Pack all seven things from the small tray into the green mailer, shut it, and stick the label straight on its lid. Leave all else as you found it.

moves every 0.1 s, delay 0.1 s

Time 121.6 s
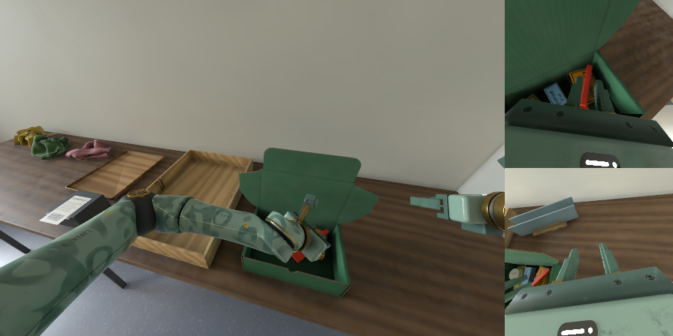C537 R610580323503566575600500497039e640546217 L550610319564564543555501417022e443572307 E508537

R500478500e499482500 L500478499e500471495
R500478500e499482499 L500478499e499471495
R499480499e499482500 L499480500e499473495
R499480500e499483500 L499480500e499474495
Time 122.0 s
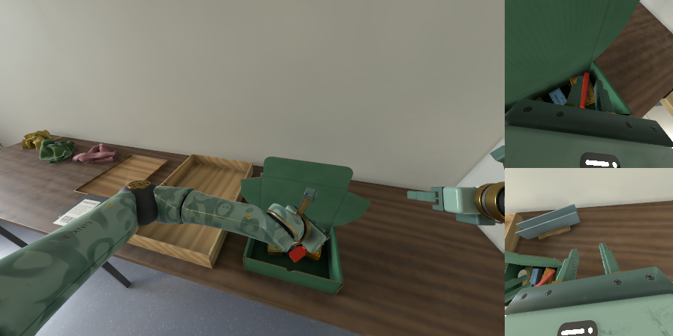C537 R611580327502566575600500497039e640547221 L551610323564564543555501417022e443569309 E508537

R500479500e498483500 L500479500e500473495
R500479499e498483499 L500479499e500472495
R500479499e498482500 L500479500e500472495
R500478500e498482500 L500478500e500471496
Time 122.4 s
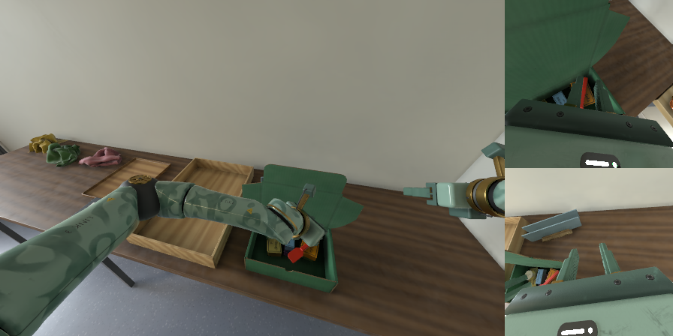C537 R611580331502566575600500497039e640549224 L551610326564564543555501417022e444566311 E508537

R499479500e498483501 L499479500e500472496
R500481500e498484501 L499480500e500472496
R500483500e498485500 L500482500e501474496
R500488500e498488501 L500488500e502478496
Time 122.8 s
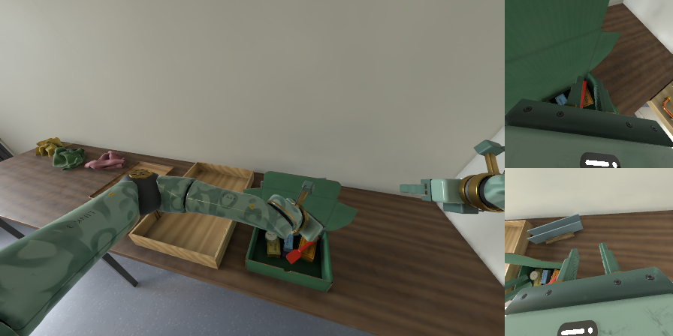C537 R611581334502566575600500497039e640551228 L551611330564564543555500417022e445564312 E508537

R500495500499500500500 Le501487498
hold
L500500500499500500500
hold
